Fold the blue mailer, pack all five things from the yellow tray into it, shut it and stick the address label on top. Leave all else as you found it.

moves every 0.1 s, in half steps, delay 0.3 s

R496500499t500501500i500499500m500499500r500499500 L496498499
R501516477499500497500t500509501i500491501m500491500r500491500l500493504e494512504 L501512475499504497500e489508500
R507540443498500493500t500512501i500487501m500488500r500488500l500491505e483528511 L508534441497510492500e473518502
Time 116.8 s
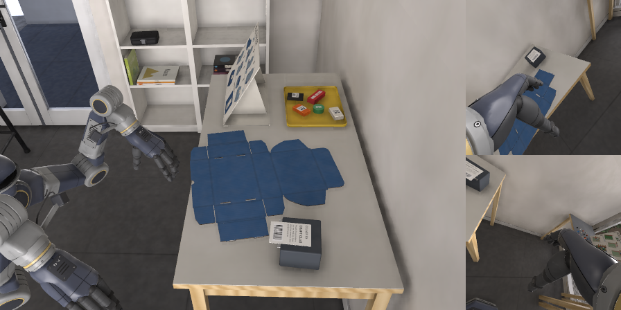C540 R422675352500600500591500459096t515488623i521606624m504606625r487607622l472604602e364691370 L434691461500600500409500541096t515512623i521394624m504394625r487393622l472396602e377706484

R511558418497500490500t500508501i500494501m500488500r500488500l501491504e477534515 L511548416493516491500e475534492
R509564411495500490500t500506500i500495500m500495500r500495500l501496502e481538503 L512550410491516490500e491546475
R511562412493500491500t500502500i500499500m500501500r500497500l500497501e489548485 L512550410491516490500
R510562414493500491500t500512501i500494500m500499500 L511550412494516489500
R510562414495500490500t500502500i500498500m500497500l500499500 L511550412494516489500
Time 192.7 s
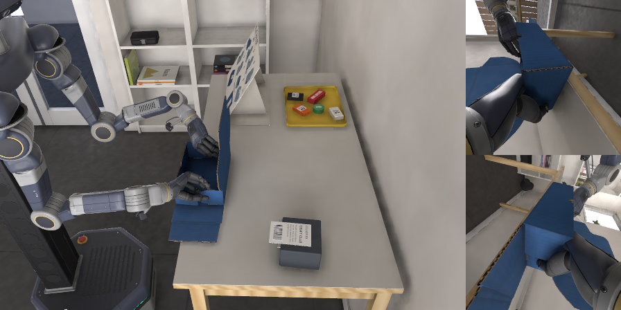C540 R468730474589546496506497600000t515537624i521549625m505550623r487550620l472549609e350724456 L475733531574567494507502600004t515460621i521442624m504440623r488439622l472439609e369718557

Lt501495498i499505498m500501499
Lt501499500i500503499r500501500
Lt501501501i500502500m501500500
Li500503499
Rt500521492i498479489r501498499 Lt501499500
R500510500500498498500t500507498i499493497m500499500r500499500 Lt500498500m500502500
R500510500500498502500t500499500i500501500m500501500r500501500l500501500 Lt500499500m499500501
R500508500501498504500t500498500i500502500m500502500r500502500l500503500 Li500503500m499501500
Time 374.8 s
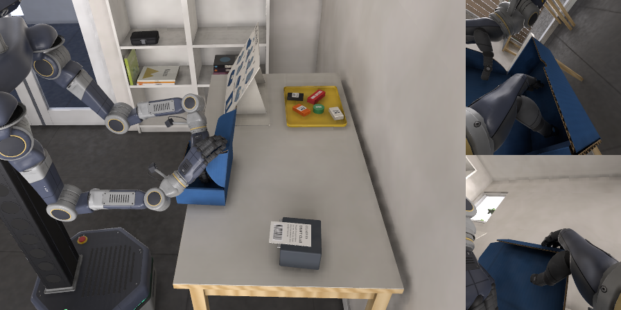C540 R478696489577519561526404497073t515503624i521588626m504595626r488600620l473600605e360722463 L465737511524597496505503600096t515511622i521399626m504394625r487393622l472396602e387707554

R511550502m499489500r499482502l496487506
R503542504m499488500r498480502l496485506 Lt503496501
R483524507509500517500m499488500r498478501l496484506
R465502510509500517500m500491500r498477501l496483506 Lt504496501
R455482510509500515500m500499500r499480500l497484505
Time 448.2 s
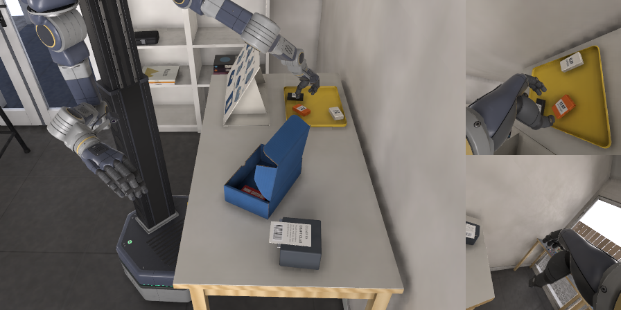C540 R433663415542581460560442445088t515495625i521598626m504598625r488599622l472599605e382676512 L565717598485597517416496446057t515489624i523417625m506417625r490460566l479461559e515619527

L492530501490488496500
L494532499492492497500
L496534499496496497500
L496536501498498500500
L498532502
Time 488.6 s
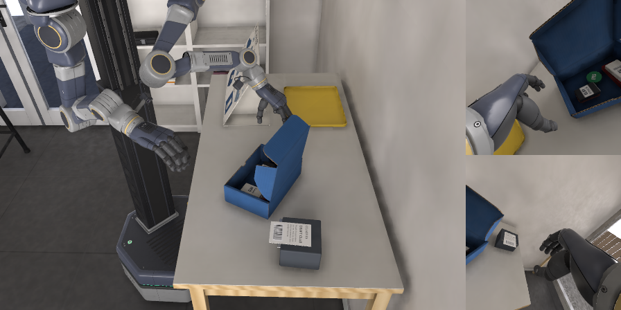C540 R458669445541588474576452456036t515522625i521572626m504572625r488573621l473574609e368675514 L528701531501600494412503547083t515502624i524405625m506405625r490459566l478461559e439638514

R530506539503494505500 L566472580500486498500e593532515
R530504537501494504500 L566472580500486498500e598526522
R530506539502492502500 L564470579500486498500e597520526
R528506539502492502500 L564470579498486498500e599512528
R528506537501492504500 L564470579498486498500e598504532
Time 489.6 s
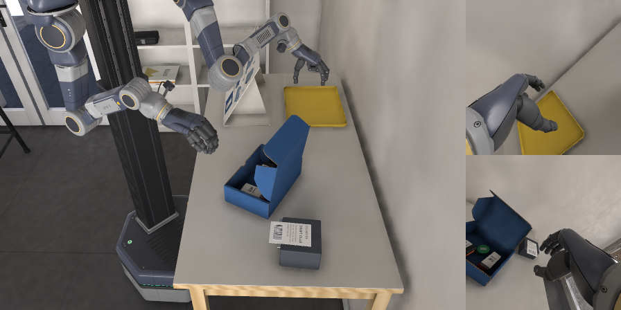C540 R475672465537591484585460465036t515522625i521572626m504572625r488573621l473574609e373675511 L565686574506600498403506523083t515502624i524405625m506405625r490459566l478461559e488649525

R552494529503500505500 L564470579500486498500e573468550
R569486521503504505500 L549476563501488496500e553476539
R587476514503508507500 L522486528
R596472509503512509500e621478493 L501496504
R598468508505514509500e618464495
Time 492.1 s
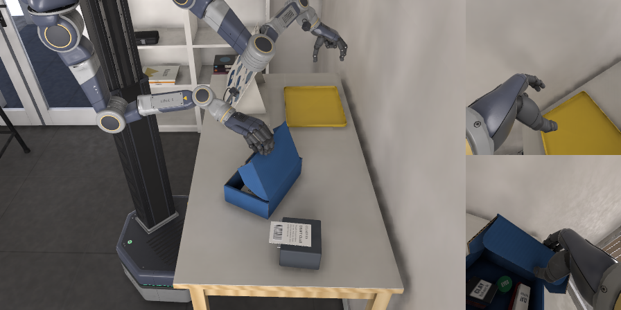C540 R514694486540588474574452452040t515519625i521573626m504573626r488574621l473575609e398674511 L585677597509600499401509509083t515502624i524405625m506405625r490459566l478461559e514641540

Rt501505499i500497499l500494500
Rt501509498i500495499m500497499
Rl500496500
Rt500508499i500496500l500500499 L494498499
Rr500498500l500499500
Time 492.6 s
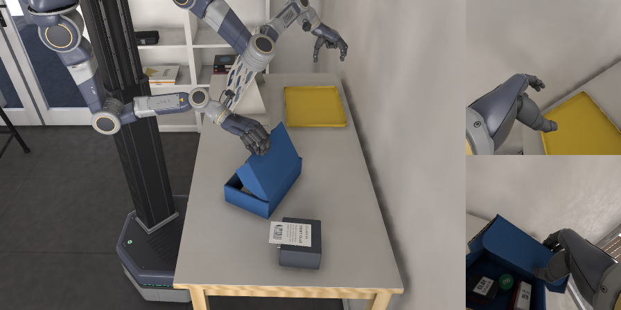C540 R513695487542587473573450453039t515519624i521573625m504573625r487573622l473572609e393675511 L585678597509600499401509509083t515502624i524405625m506405625r490459566l478461559e514641540

hold
Ri500495499l500499500
Rm500497499
R493502503i500496499
R478518513497500493500m500497500
R462534522492500489500t500505500i500497500m500498500
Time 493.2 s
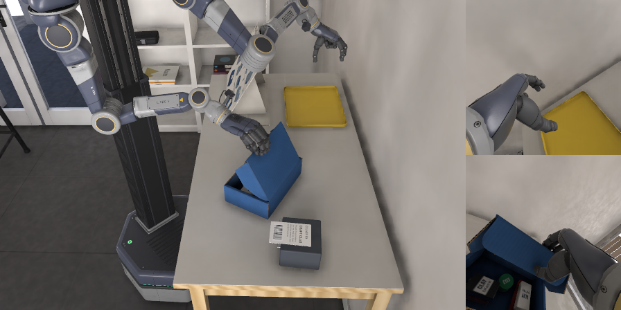C540 R512695487542587473573450453035t515522624i521571625m504572625r488572622l473571609e393675511 L584678597509600499401509509083t515502624i524405625m506405625r490459566l478461559e514641540

R455542527490500486500t500503500
R457546526492500487500t500502500i500498500m500499500
R462550522492500487500t500501500m500499500
R466552521494500489500i500498500
R473544516497500495500t500501500
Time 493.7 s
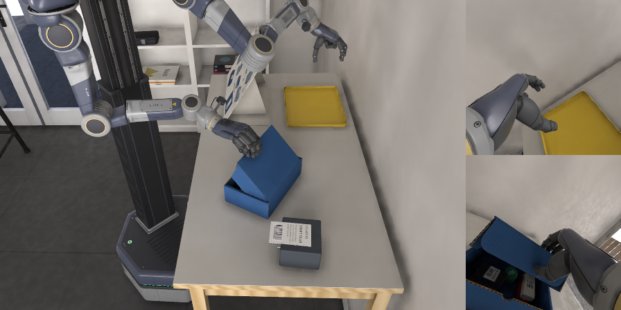C540 R505702491548582468568442456035t515522624i521572626m504572625r488572622l473571609e385676510 L584677597509600499401509509083t515502624i524405625m506405625r490459566l478461559e514641540

R480534513501500504500
R482530509510500516500i499497499
R482536509518500527500r500499499
R482544509521500532500i500493499m500493499l500504500
R480554509523498534500i500490499m501489498r501493499
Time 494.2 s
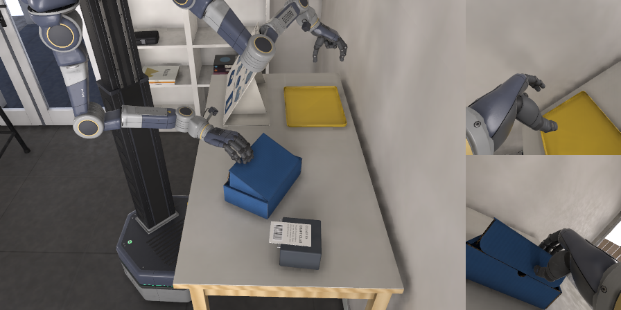C540 R499711495552578466566438457040t515522625i522577626m504577626r487575622l473571609e379676508 L584677597509600499401509509083t515502624i524405625m506405625r490459566l478461559e514641540

R480566509521498534500i500485499m501484498r501490499l500503500
R480578509519498531500i500481498m501481498l500501500
R481586507518498529500i500478498m501478498r501486499
R481590507518498527500t500499500i500474497m502472497r502484499l500499500
R479584507i500471496m502469496r502482498
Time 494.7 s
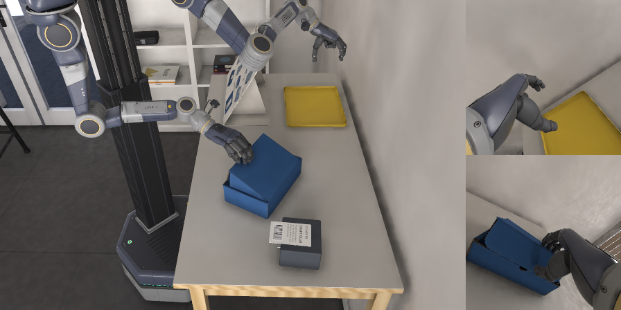C540 R498711497537589475575455451050t515522625i521586626m503588626r486583622l473575609e381676509 L584677597509600499401509509083t515502624i524405625m506405625r490459566l478461559e514641540

R504502499500500500500i501469495m502467495r502481498 L504502499
Ri500467495m502464494r502479497 L504502499
Ri500479495m501477494r501490499
Rt501503499i500494498m501492497r500504501
Ri500501500m501496498r499508502
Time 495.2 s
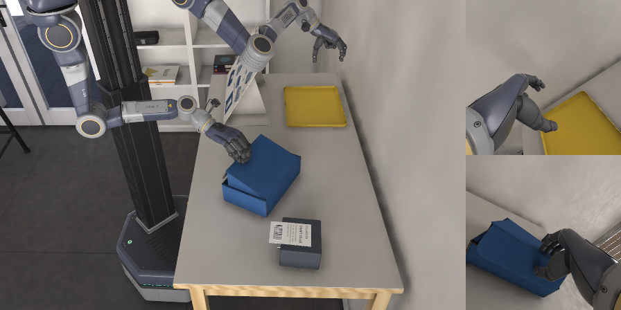C540 R498710497538589473575454452029t515520625i521563623m504565624r488569620l473574609e381676509 L584678597509600499401509509083t515502624i524405625m506405625r490459566l478461559e513641540

Rt501503500i500512504m500501500
Ri500517505m500504502
Rt500502500i500514503m500507503r500501500
Ri500508501m499513504r500501500
Rm499514503
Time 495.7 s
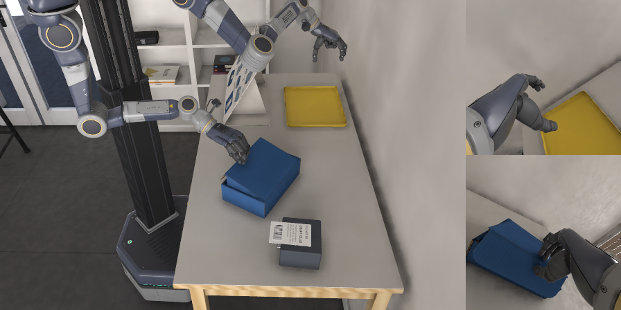C540 R498711497536590476576457451021t515521624i521560623m505553620r487571621l473574609e382676509 L584677597509600499401509509083t515502624i524405625m506405625r490459566l478461559e514641540

Rm499511502
R496498499t500499500i500503500m500508501r500502500l500502500
R489488502497502495500t500496500i500505500m500506500r500504500l500504500
R483480505494502489500t500495500i500504500l500504500
R478476509494502487500t500495500
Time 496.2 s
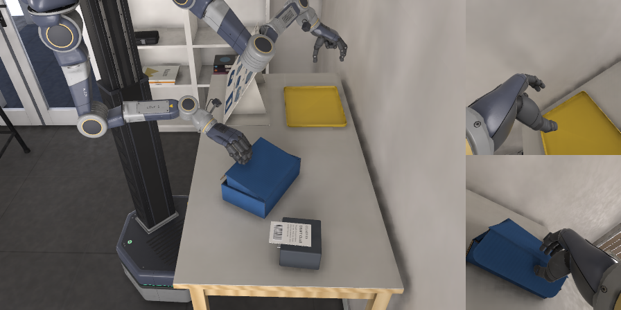C540 R499711497536590476576457451034t515522624i521572625m504571625r487573621l473574609e382676509 L584678597509600499401509509083t515502624i524405625m506405625r490459566l478461559e514641540

R476472508492502487500
R478470511490502484500t500499500
R480468513489502482500
R480468513487500482500t500501500
R480468513487500482500
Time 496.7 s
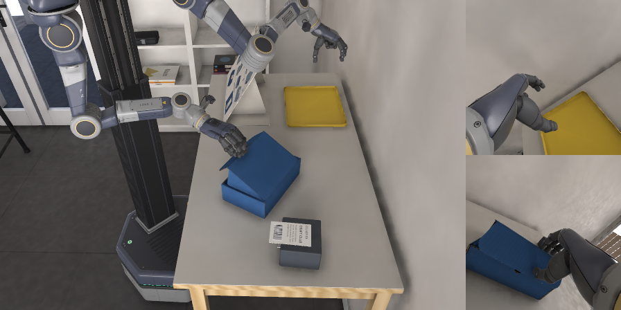C540 R494705498544585470570447452045t515517624i521577625m504576625r487576622l473579609e377676507 L585678597509600499401509509083t515502624i524405625m506405625r490459566l478461559e514641540

R484474510490500486500
R489484506493500491500
R493492503
hold
hold
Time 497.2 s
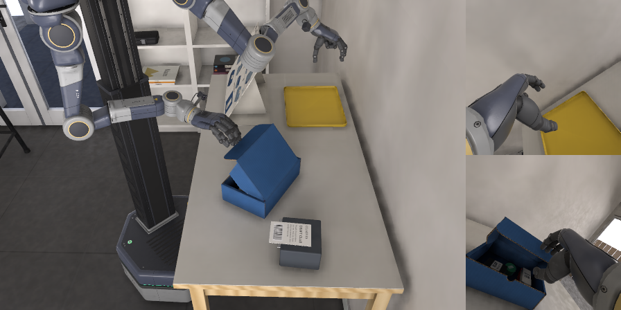C540 R491696501556574462561432458044t515517624i521576625m504576625r487576622l473579609e371675505 L584678597509600499401509509083t515502624i524405625m506405625r490459566l478461559e514641540

hold
hold
hold
R494500499
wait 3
R465480478498500498500t500505500i500496500m500496500r500495500l500495500 L482482459498512498500t500495500i500505500m500505500
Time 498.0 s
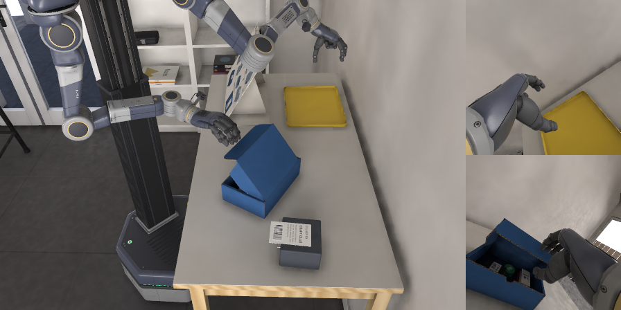C540 R490696501557573462560432459044t515517624i521576625m504576625r487576622l473579609e370675505 L585678597509600499401509509083t515502624i524405625m506405625r490459566l478461559e514641540

R434462455497500495500 L469464418498526498500
R427452440497508495500i500496500m500496500r500495500l500495500 L461456401498530498500t500495500i500505500m500505500e463496454
R437450435499518496500i500499500m500500501 L461456401498530498500t499495500i500505500m500505500e465492456
R450446433500526498500t501513497i500494499m500497499 L465460403496530497500t499495500i500505500m500505500e466492460
R458444433500532500500t500503500i500498500m500499500 L469462406496530499500t500495500i500505500m500505500e466492462
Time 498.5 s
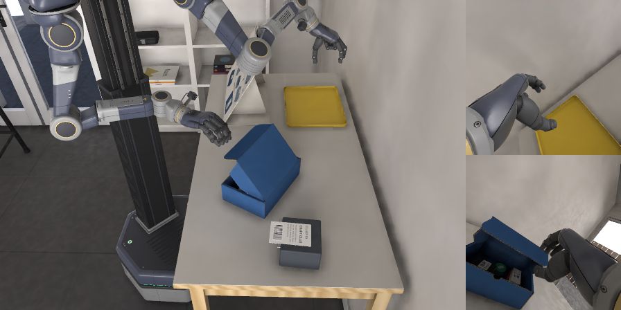C540 R481691494558571460559430459036t515521624i521573625m504572625r487572622l473574609e362673503 L581673586510599498403510521074t516498624i523409625m506409625r490459566l478461559e510642536

R460444433500534500500t501513497i500493499m500495499 L469460406498530500500t500496500i500505500m500505500e465490464
R460444433500534500500t500499500i500500501m500500501 L467460404498530498500t500496500i500505500m500505500e463490466
R459444431500536500500t499494502i500502501 L465458403496530497500t500496500i500505500m500505500e463490468
R457444428500536500500t499491502 L465458403496530497500t500496500i500505500m500505500e466486470
R457442428500534498500 L467458405496530497500t500496500i500505500m500505500e466484472
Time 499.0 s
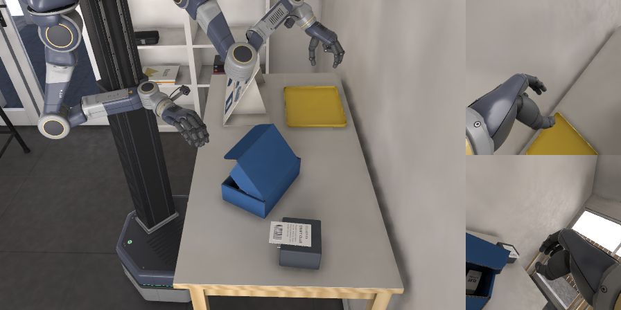C540 R468676475546571446545429445021t516532622i521567625m504569625r487570622l473573609e355671503 L572662559511599493413513547059t515491624i523417625m506417625r490459566l478461559e500640525

R460446435500532500500 L467460405496530499500t500496500i500505500m500505500e468484475
R476468462500520500500 L467460405498530500500t500496500i500505500m500505500e468484475
R492490489 L467460404498530498500t500496500i500505500m500505500e467484477
R498496500498502500500 L467460405496530497500t500496500i500505500m500505500e469482477
R498498502 L465458405496530497500t500496500i500505500m500505500e471478479
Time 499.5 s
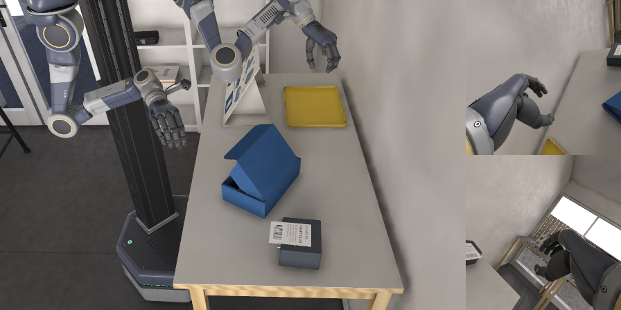C540 R457661456527571436526430433031t515524624i521570626m504570625r487570622l473573609e362673507 L563651532510599488429516569045t515485624i523425625m506425625r490459566l478461559e490636516

L465460405496530497500t500495500i500505500m500505500e473478481
L467460405496530497500t500495500i500505500m500505500e477476482
L467460405496530497500t500495500i500505500m500505500e481474483
L467458405498530498500t500495500i500505500m500505500e484474485
L467458405498530498500t500495500i500505500m500505500e486470486
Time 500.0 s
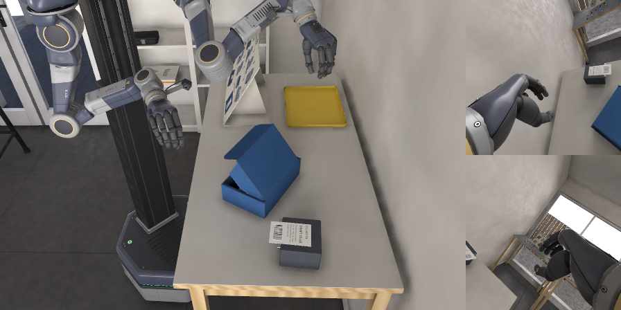C540 R457661455526571435525429434031t515524624i521570626m504570625r487570622l473573609e363674507 L554640505508598483452519586031t515479624i523433625m506433625r490459566l478461559e481631510

L470462412496526497500t500495500i500505500m500505500e488470488
L480476446496516499500t500495500i500505500m500505500
L492492485498506500500t500495500i500505500m500505500
Lt500495500i500506500m500505500
Lt500495500i500506500m500505500
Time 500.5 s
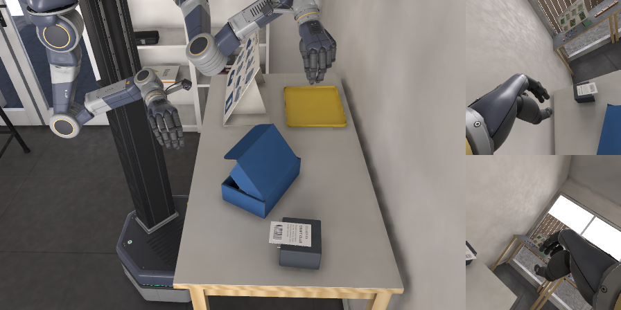C540 R457661455527571435525429434031t515524624i521570626m504570625r487570622l473573609e363674507 L546630479505598480477521595015t515471625i524441626m506441625r490459566l478461559e477624506

Lt500495500i500505500m500505500
Lt500495500
R500498502 L500500502t500495500
L502500502t500494500
Lt500497499i500502499m500502499
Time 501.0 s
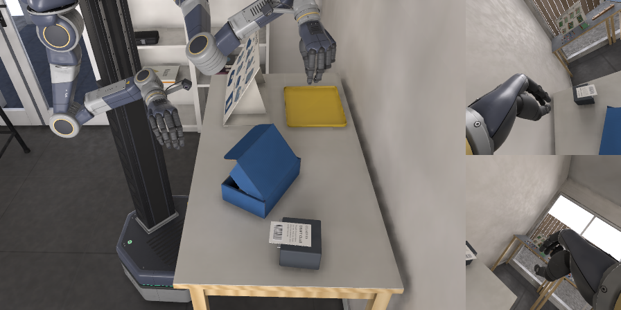C540 R457661455527571435525429434031t515524624i521570626m504570625r487570622l473573609e363673507 L546630479505598479478521595000t515463625i524448626m506448625r490459566l478461559e476623506

Lt500493497i499504498m500504498r500500498l501500499
Lr500500497l501500497
Lt500496498i499502499m500502499r500500497
Lt500496499r500500497l500500497 B499498503
Lt500496499r500500497l500499498 B497492512
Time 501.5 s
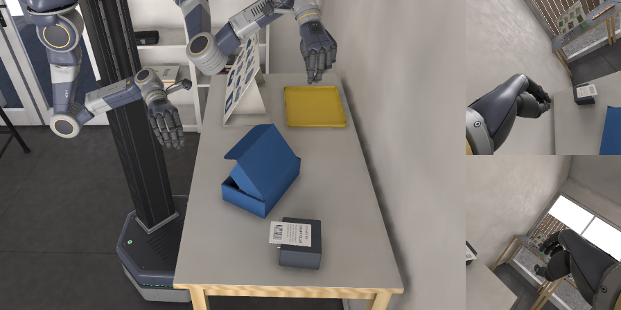C540 R457661455527571435525429434031t515524624i521570626m504570625r487570622l473573609e363673507 L547630479505598479478521595000t515459624i524450625m507450625r490459565l479461559e477623506

Lr500499498 B493484525
B490476539
B487469550
R492498500 B485463559
B483459567
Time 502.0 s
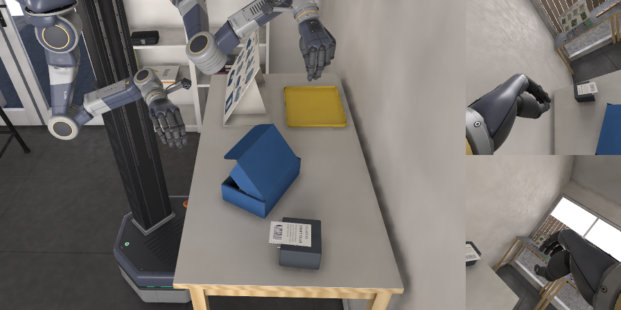C540 R459661457530571436528430435031t515524624i521570626m504570625r487570622l473573609e362673504 L547630485506598480473521594000t515459624i523450625m507450625r490459561l479460555e475623507

B482455572
B482454574
B482454574
B483456572
B484459566
